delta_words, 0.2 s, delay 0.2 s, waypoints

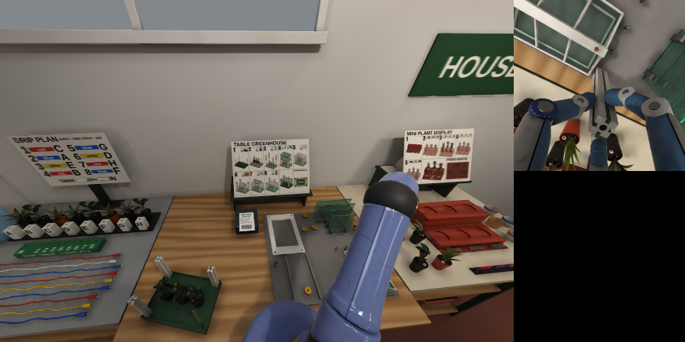R 520 657 461, 0 100 0, -8 0 100, 15, tips 0 -12 145, 15 7 146, -15 8 146. Base. Camera 805, 0 58 81, 100 0 0

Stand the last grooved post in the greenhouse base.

R left 4 up 99 near 1 cw 1 close 14t500510495i482493490m517494491 B500500500
